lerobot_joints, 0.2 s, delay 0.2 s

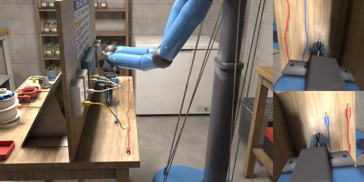R joints 5 9 85 -20 -92 83, 493 -329 22, 1 -35 -94, -100 -2 0, 11. L joints -35 25 63 -19 -98 118, 498 8 23, 4 36 -93, 99 -10 0, 11. Torso joints 772. Base. Camera 385 1402 601, -2 -94 -35, -100 2 1
{"right_j1.pos": 4.8, "right_j2.pos": 9.0, "right_j3.pos": 85.4, "right_j4.pos": -20.5, "right_j5.pos": -92.1, "right_j6.pos": 82.7, "right_grip.pos": 12, "left_j1.pos": -35.1, "left_j2.pos": 24.6, "left_j3.pos": 63.1, "left_j4.pos": -18.6, "left_j5.pos": -98.0, "left_j6.pos": 118.2, "left_grip.pos": 12, "t1.pos": 772.2, "forward.pos": 0.0, "left.pos": 0.0, "turn_left.pos": 0.0}

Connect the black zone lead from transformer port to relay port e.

{"right_j1.pos": 2.0, "right_j2.pos": 6.0, "right_j3.pos": 95.5, "right_j4.pos": -16.1, "right_j5.pos": -96.2, "right_j6.pos": 71.3, "right_grip.pos": 0, "left_j1.pos": -37.0, "left_j2.pos": 18.7, "left_j3.pos": 82.4, "left_j4.pos": -19.9, "left_j5.pos": -105.6, "left_j6.pos": 104.1, "left_grip.pos": 0, "t1.pos": 772.3, "forward.pos": 0.0, "left.pos": 0.0, "turn_left.pos": 0.0}
